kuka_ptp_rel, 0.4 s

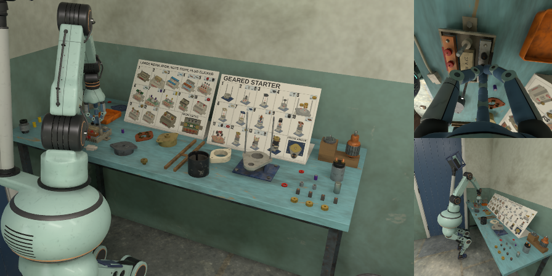R joints -30 18 109 -8 44 59, 372 227 62, -1 -1 -100, 92 -39 0, 0, tips 0 -7 147, 7 4 147, -6 4 147. Torso joints 181. Base. Camera -902 -898 783, 81 38 -44, 43 -90 1

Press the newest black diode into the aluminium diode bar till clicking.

PTP_REL {A1 0.12, A2 1.21, A3 0.16, A4 -0.18, A5 -1.31, A6 0.14}
GRIP(0.1)
SET_thumb({thumb_x 0.0, thumb_y 3.0, thumb_z -1.6})
SET_index({index_x -3.0, index_y -1.8, index_z -1.9})
SET_middle({middle_x 3.3, middle_y -1.6, middle_z -1.9})
